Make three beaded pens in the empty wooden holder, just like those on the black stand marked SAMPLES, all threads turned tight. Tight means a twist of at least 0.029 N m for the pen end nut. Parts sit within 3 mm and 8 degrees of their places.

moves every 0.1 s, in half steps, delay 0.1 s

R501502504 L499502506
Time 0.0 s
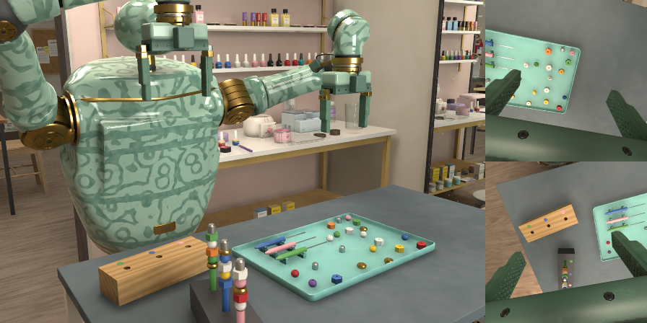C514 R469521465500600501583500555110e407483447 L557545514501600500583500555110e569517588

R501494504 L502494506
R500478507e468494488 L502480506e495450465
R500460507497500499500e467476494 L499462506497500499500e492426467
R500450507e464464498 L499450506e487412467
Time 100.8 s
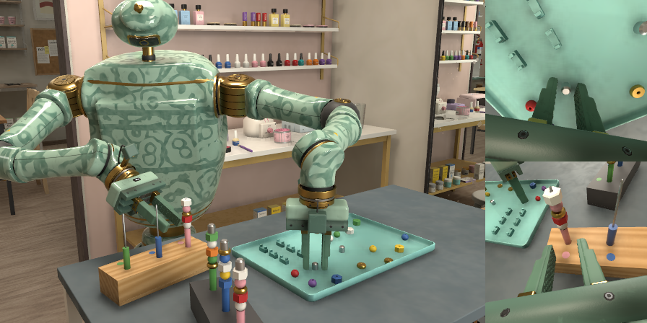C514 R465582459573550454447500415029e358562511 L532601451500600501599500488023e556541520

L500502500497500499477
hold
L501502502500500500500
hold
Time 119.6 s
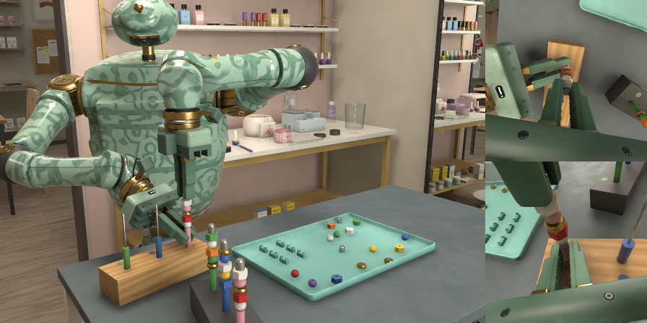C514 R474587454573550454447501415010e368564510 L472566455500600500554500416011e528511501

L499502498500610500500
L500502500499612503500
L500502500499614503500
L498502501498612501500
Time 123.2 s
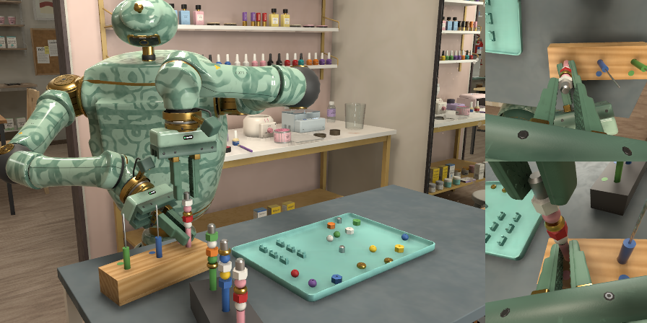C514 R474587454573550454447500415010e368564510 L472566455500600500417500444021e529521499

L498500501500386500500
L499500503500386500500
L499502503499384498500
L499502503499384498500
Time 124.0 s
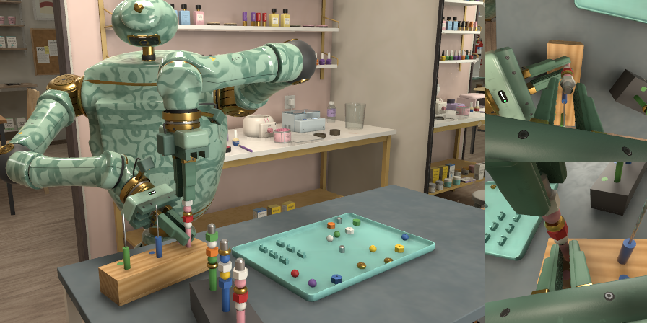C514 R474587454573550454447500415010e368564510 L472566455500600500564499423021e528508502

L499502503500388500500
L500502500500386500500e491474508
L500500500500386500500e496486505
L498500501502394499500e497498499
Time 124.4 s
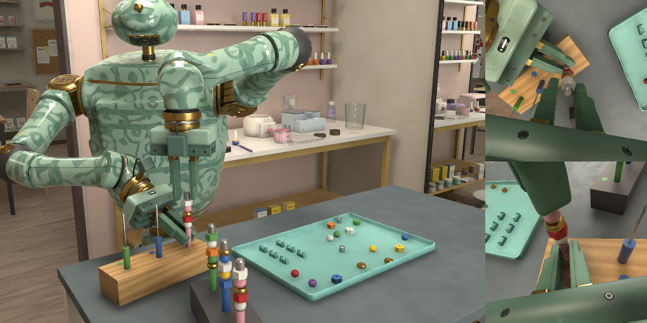C514 R474587454573550454447500415010e368564510 L472566455500600499600500494021e525501503

L499500503502430499500
L499504503500474500500
hold
hold
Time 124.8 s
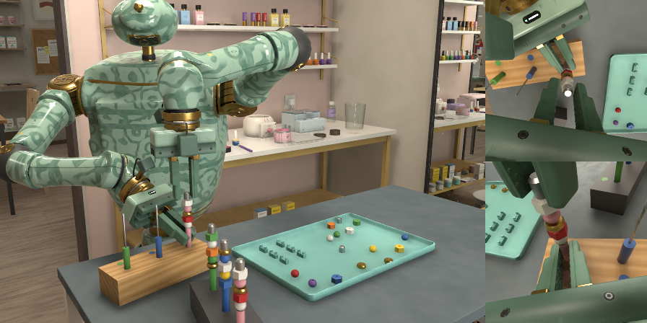C514 R474587454573550454447500415010e368564510 L472566455500600500594500535021e525501503

L501500502500500500479
hold
hold
hold
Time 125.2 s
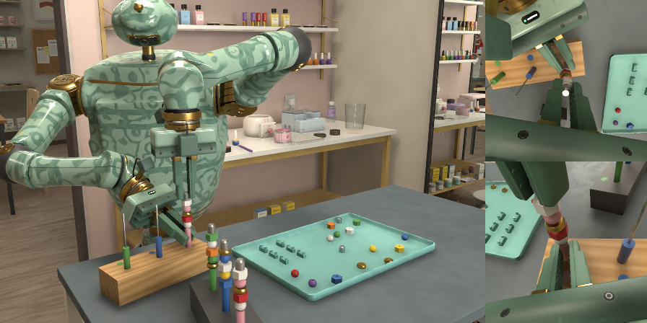C514 R474587454573550454447501415010e368564510 L472566455500600500594500535011e525501503

L498502501500508500500
L500502500500546500500
L500502500498588501500
L502502499498610501500
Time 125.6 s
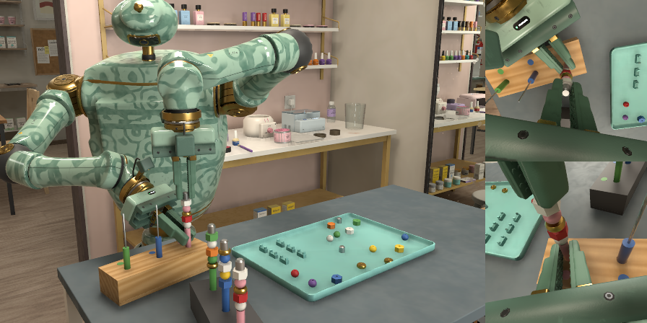C514 R473587454573550454447501415010e368564510 L472566455500600500599500514011e525502503

L502502499500618500500
L500502500500616500500
L500502500499614503500
L500502500499616503500
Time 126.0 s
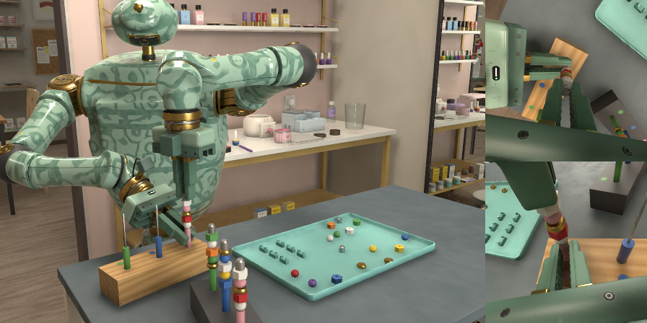C514 R473587454573550454447501415010e368564510 L472566455501600500577500436011e528510501

L502502499498616501500
L500502500498616501500
L500502500500616500500
L499502498500616500500
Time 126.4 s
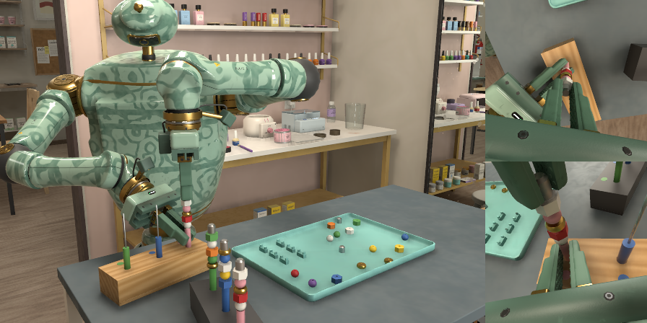C514 R474587454573550454447501415010e368564510 L472566455500600500505500400011e529517500

L499502498499616503500
L498502501499616503500
L498502501498616501500
L498502501500616500500
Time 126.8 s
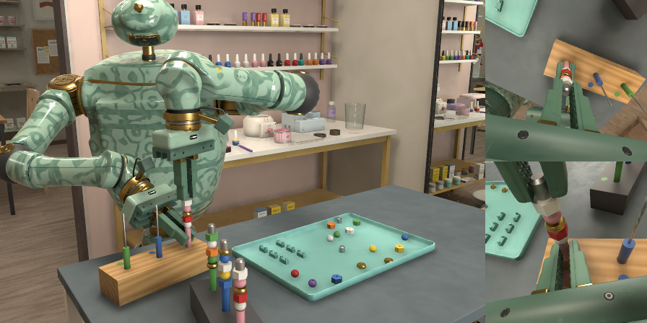C514 R474587454573550454447500415010e368564510 L472566455500600500429500429011e529524499

L498502501500614500500
L498502501501616502500
L498502501501618502500
L498502501501616502500
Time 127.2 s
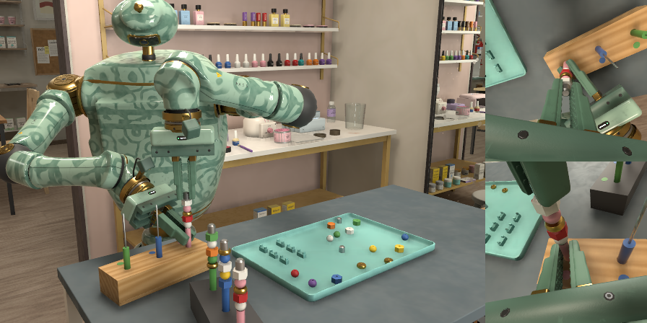C514 R474587454573550454447500415010e368564510 L472566455500600500400500504011e528531498

L500502500500616500500e497512499
L501502502500616500500e499500498
L501500502500614500500e499492498
L501500502501614502500
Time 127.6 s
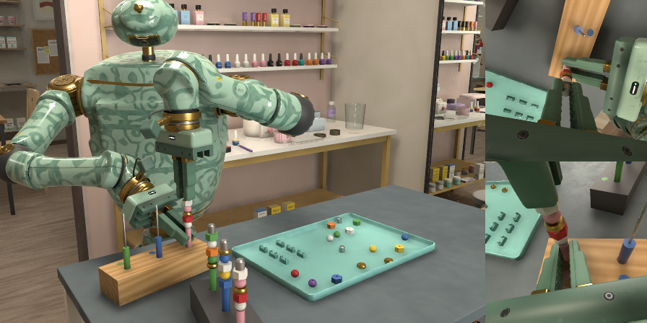C514 R474587454573550454447500415010e368564510 L472566455500600500436500577011e527536497

L501502502501616502500
L501504502500614500500
L500502500499608498510
L500500500500570500500
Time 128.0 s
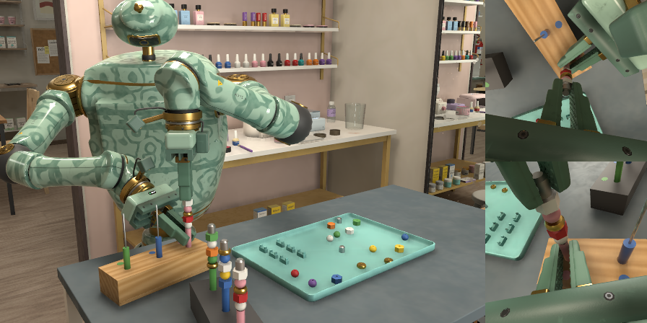C514 R474587454573550454447501415010e368564510 L472566455500600500513500599011e525540497

L498502501500528500500
hold
L499502503499492498500
L501500502500454500500
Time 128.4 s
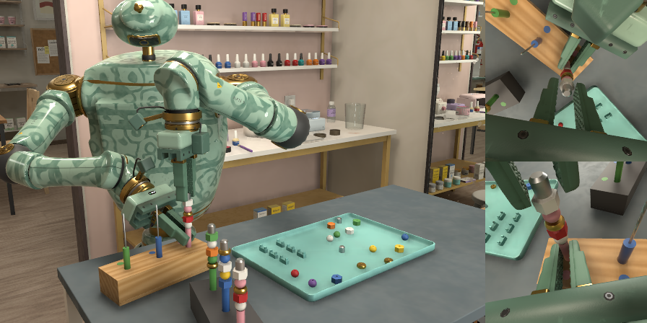C514 R474587454573550454447500415010e368564510 L471566455500600500534500594021e524542497

L501500502500414500500
L501502502500392500500
L498502501500390500500
L498502501500390500500
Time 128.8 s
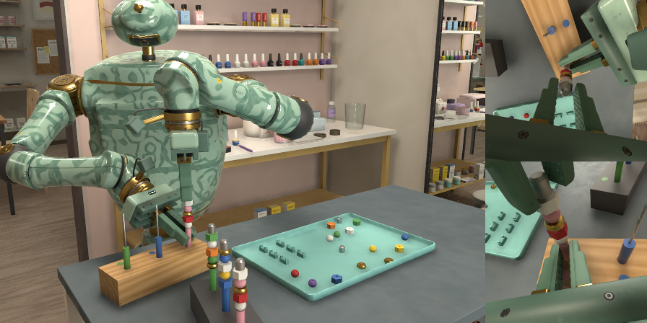C514 R474587454573550454447500415010e368564510 L472566455500600500475500597021e526537497

L499500503500390500500
L501500502497390499500
L501500502497390499500
L499502503500392500500
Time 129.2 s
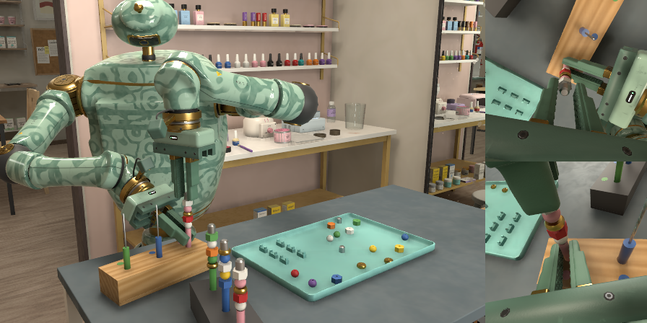C514 R474587454573550454447500415010e368564510 L472566455500600499413501550021e528530498

L498500501500390500500
L498500501500390500500
L499500503500390500500
L501502502500388500500
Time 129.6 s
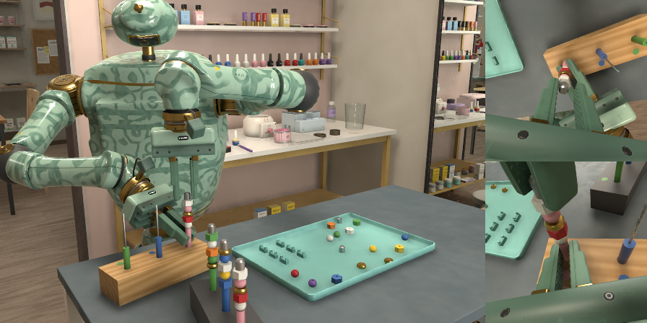C514 R474587454573550454447500415010e368564510 L471566455500600500403500474021e529523499

L500500500500390500500
L498500501499390498500
L499500503499390498500
L499502503500390500500
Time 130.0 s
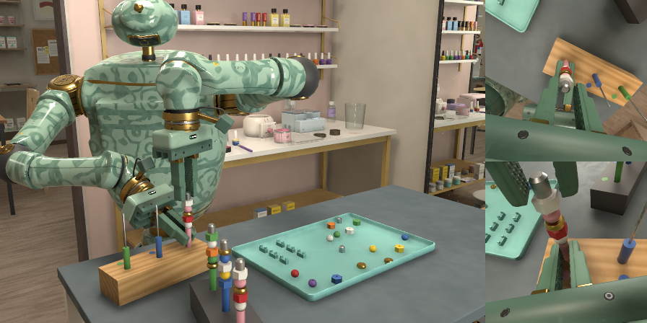C514 R474587454573550454447500415010e368564510 L472566455501600500451500413021e529517500

L499502503500390500500
L498502501500388500500
L498500501500392500500
L498500501500390500500
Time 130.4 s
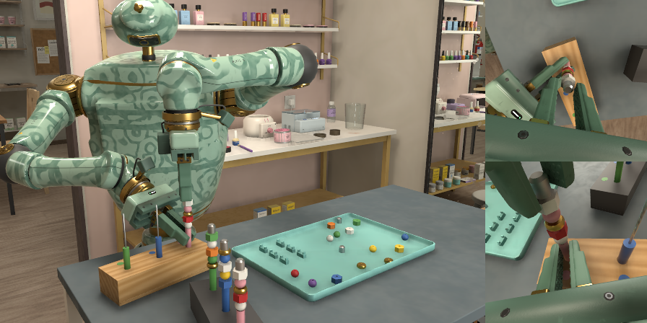C514 R474587454573550454447500415010e368564510 L471566455500600500528500404021e528510501

L499500503502390499500
L499502503502390499500
L498502501499390498500
L501502502499390498500e490474507
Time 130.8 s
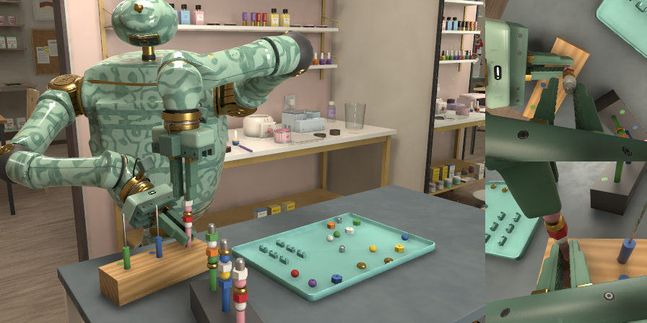C514 R474587454573550454447500415010e368564510 L472567455500600500588500453021e526504503

L501500502500392500500e497490502
L501500502500390500500e502496503
L499502503500390500500e502496503
L498502501500390500500e499494503
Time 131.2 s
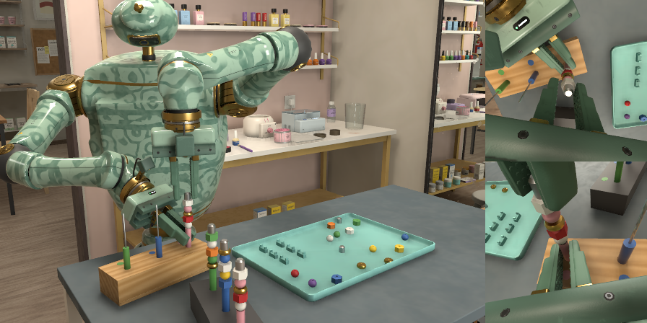C514 R474587454573550454447500415010e368564510 L472566455500600500596500529021e525501503

L498500501499396498500e501498502
L501502502499436498500
L501502502500474500500
hold
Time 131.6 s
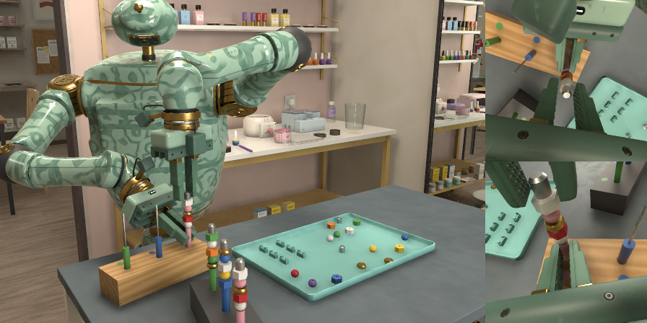C514 R474587454573550454447500415010e368564510 L472566455500600500563500578021e525501503

hold
L498502501500502500479
hold
hold
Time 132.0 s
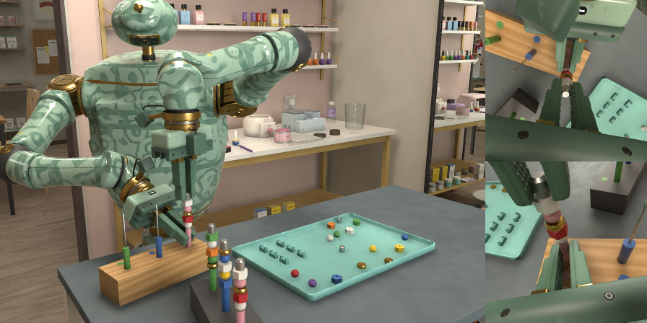C514 R474587454573550454447501415010e368564510 L472566455500600500563500578011e525501503

hold
L499502503500508500500
L501502502500546500500
L501502502500586500500
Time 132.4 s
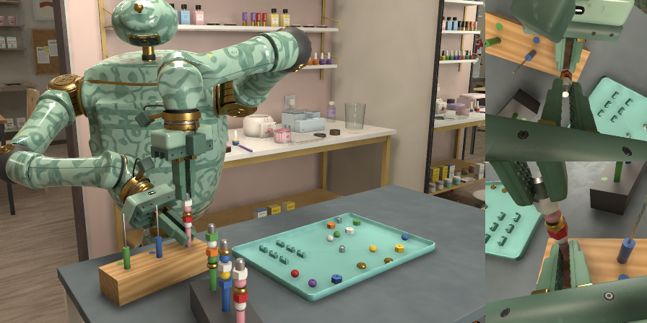C514 R474587454573550454447501415010e368564510 L472566455500600500567500574011e525501503

L503502501500608500500
L500502500501614502500
L500502500501616502500
L502502499498616501500
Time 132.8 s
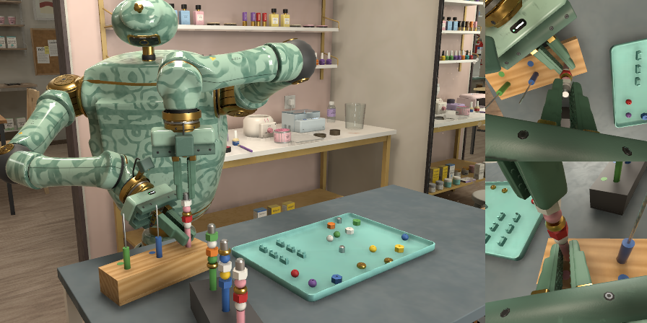C514 R473587454573550454447501416010e368564510 L472566455500600500600500506011e527508502

L502502499498612501500
L502502499500614500500
L500502500500616500500
L500502500498616501500
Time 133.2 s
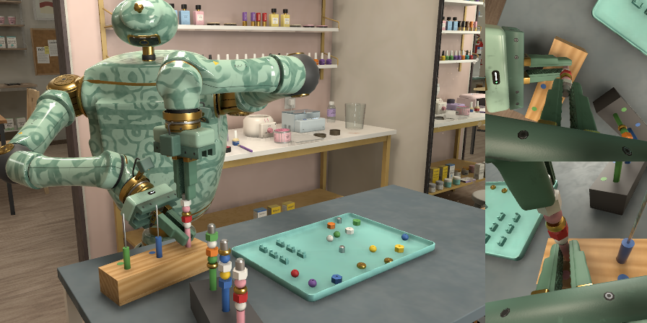C514 R473587454573550454446501416010e368564510 L472566455501600500573500432011e529515500

L500502500498614501500
L499502498500614500500
L499502498501616502500
L499502498501614502500
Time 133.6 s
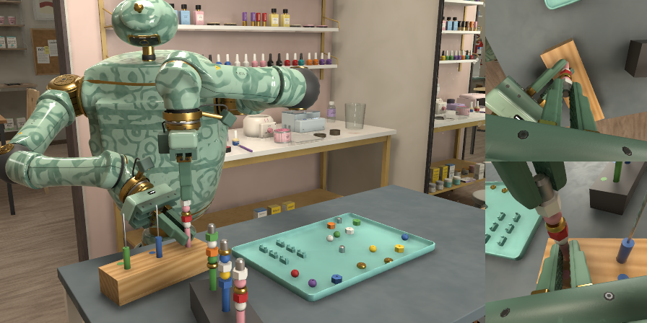C514 R473587454573550454447501416010e367564510 L472566455501600500500500400011e529522499

L500502500498614501500
L500502500498614501500
L498502501500616500500
L498502501500614500500
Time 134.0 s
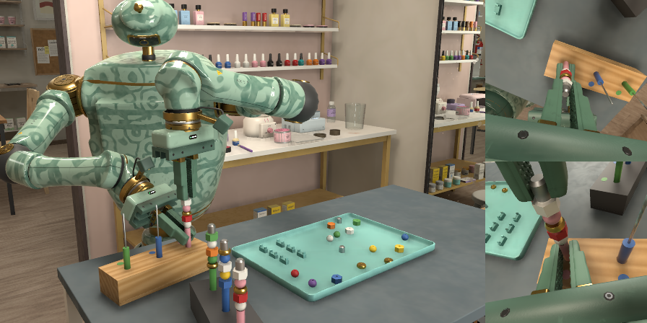C514 R474587454573550454447500415010e367564510 L472566455500600500426500432011e529529498

L498502501501612502500
L500502500501616502500
L500502500501616502500e497508499
L498502501500614500500e500492500
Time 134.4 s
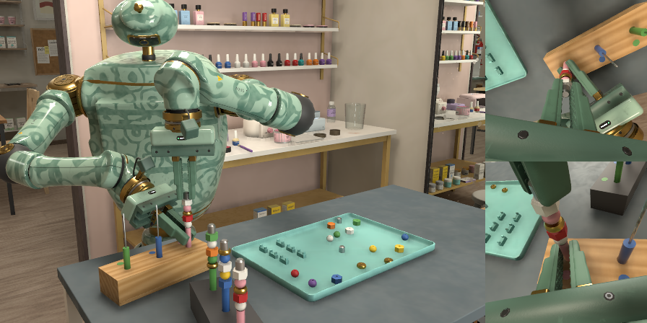C514 R474587454573550454447500415010e368564510 L472566454500600500400500508011e527535497

L499502503500614500500e500490500
L499502503500616500500e500492500
L501502502500616500500e500496500
L501502502500608500500e500496500
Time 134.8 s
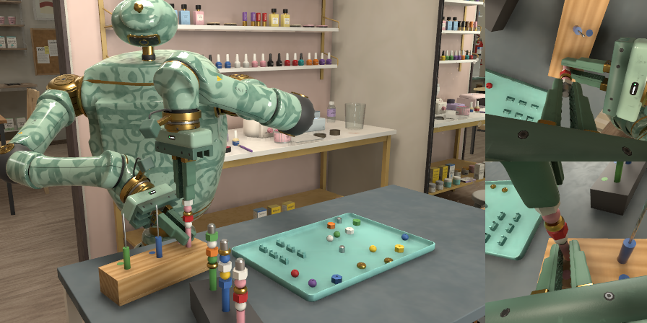C514 R474587454573550454447500415010e368564510 L471566455500600500437500578011e527535497

L501502502500570500500
L501502502500528500500
hold
hold
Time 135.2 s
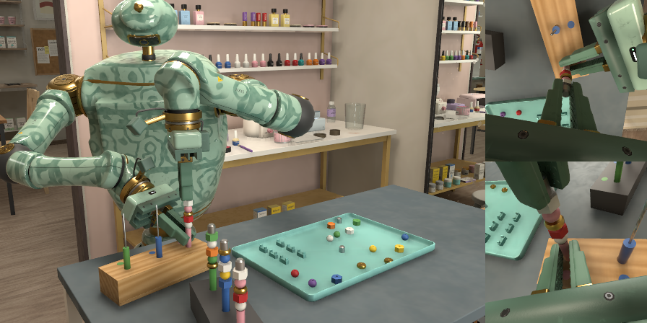C514 R474587454573550454447500415010e368564510 L472566455500600500474500597011e527536497

R500500500499500498520
hold
R499502503
hold
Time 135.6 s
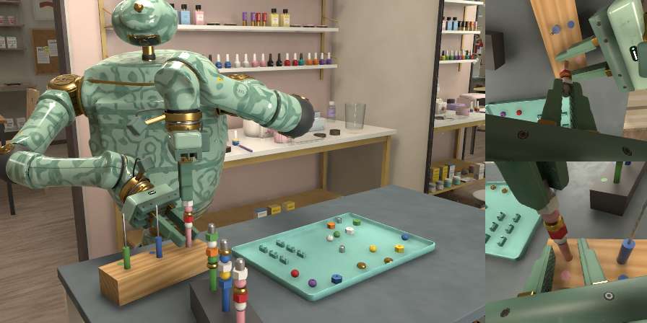C514 R474587454573550454447500415030e368564510 L472567455500600500474500597011e527536497

hold
L496502501
L494502502500506500500
L494502502500528500500
L497502502500552500500
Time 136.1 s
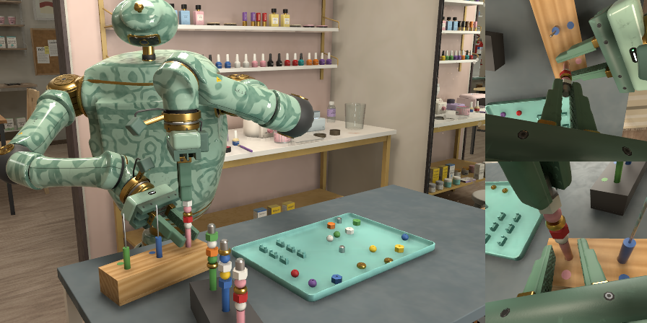C514 R474587454573550454447500415030e367564510 L471567455500600500475500597011e526536497

L499502503500566500500
L499502503500564500500
L499502503500542500500
hold
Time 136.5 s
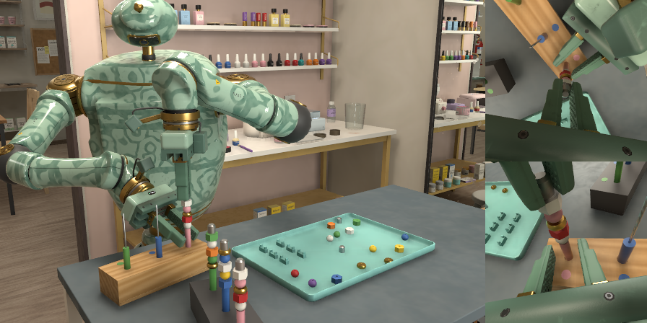C514 R474587454573550454447500415030e367564510 L471567455500600500516500599011e525540497

hold
hold
L500502500500500500517
hold
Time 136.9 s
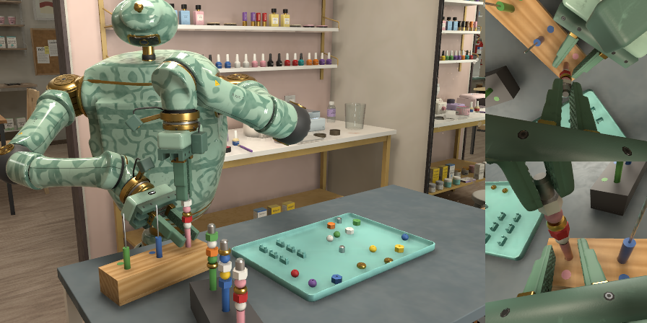C514 R474587454573550454447500415030e367564510 L471567455500600500523500597011e524540497

hold
hold
hold
hold
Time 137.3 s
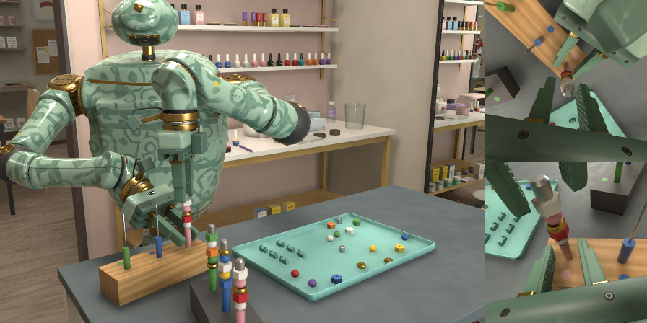C514 R474587454573550454447500415030e367564510 L471567455500600500523500597028e524540497

hold
hold
hold
R488494508 L501486502500498500500
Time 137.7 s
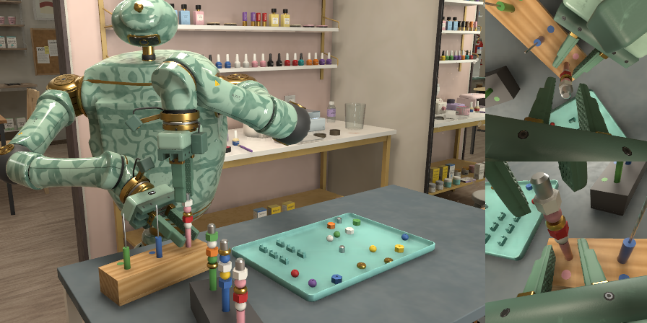C514 R474587454573550454447500415030e367564510 L471567455500600500523500597028e524540497

R474484515 L506472501500494500500
R454470529 L516468499500484500500
R441462538 L527478496500474500500
R432456539e422468507 L536494492500466500500
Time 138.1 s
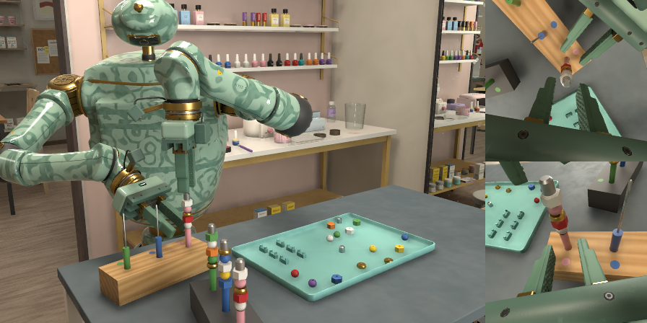C514 R467583458573550454447500415030e362564511 L473561455500600500516500599028e525536497

R428456532 L538508491500462500500
R420462518 L538516491500460500500
R417468503 L539520493500462500500
R413472489 L539522493500462500500
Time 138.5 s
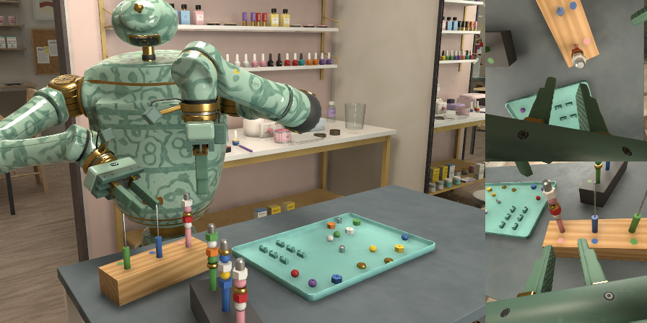C514 R451574464573550453446500416030e346559514 L480563453500600500489500599028e530534499

R417476481 L540522492500462500500
R432482481 L540522492499462498500
R453488488 L539522493499460498500
R477496494501500502500 L539524493500460500500
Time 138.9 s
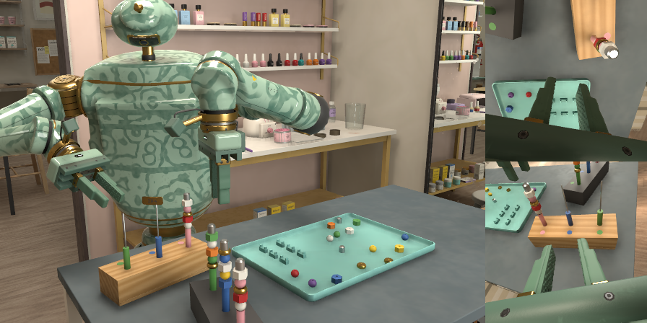C514 R436569461574549454447500415030e333553519 L489567451500600500462500592028e535536502

L540522492500462500500
R500502500 L540522492500462500500
L539522493499462498500
L539522493499462498500
